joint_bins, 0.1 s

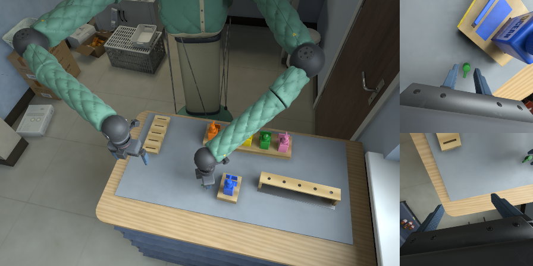R joints 84 43 -95 95 -96 81 -116, 833 -221 230, 0 0 -100, 20 98 0, 110. L joints 82 24 -114 80 86 -62 -20, 845 67 43, 0 0 -100, 98 19 0, 36. Torso joints 888. Base. Camera 1351 107 1159, -56 -6 -82, -3 100 -5

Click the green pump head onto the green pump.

128 128 128 128 128 128 128 254 126 127 128 126 128 128 129 83 128 128 128 128
